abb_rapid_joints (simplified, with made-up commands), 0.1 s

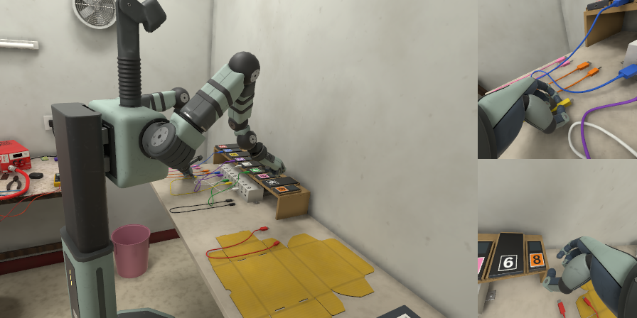R joints 141 10 24 125 44 22 71, 524 -198 201, 40 29 -87, 57 -82 -1, 14, tips 14 21 91, 14 59 92, 6 36 62, -8 33 55. L joints 104 4 10 108 46 36 98, 498 298 5, 49 -13 -86, -25 -97 1, 0, tips 15 -29 90, 17 -45 92, 5 -38 53, -8 -36 47. Torso joints 752. Base. Camera -349 -921 647, 65 68 -33, 74 -67 8
T_ROB_R: MoveAbsJ [141.0,9.7,24.5,124.8,44.5,21.6,71.4], v10, fine, tool0;
T_ROB_R: g_MoveTo 14.2;
T_ROB_R: Set_thumb [14.0,20.6,90.7];
T_ROB_R: Set_index [14.0,58.6,91.9];
T_ROB_R: Set_middle [5.6,36.1,61.9];
T_ROB_R: Set_ring [-8.4,33.4,55.4];
T_ROB_L: MoveAbsJ [104.5,4.4,10.1,108.3,46.3,36.3,97.8], v10, fine, tool0;
T_ROB_L: g_MoveTo 0.2;
T_ROB_L: Set_thumb [14.7,-28.7,90.0];
T_ROB_L: Set_index [16.9,-45.4,92.1];
T_ROB_L: Set_middle [5.0,-37.6,52.6];
T_ROB_L: Set_ring [-8.4,-36.1,46.9];
Set_torso [752.1];
Set_base [0.0,0.0,0.0];

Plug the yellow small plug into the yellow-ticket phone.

T_ROB_R: g_MoveTo 14.0;
T_ROB_R: Set_thumb [13.6,20.4,90.7];
T_ROB_R: Set_index [13.6,58.6,91.8];
T_ROB_R: Set_middle [5.5,36.2,61.2];
T_ROB_R: Set_ring [-8.4,33.4,55.5];
T_ROB_L: MoveAbsJ [104.0,4.4,10.0,107.9,46.1,36.4,97.7], v20, fine, tool0;
T_ROB_L: g_MoveTo 0.0;
T_ROB_L: Set_thumb [15.7,-33.8,87.8];
T_ROB_L: Set_index [17.3,-38.9,88.4];
T_ROB_L: Set_middle [5.0,-37.7,52.5];
T_ROB_L: Set_ring [-8.4,-36.2,46.8];
Set_base [0.1,0.0,0.0];
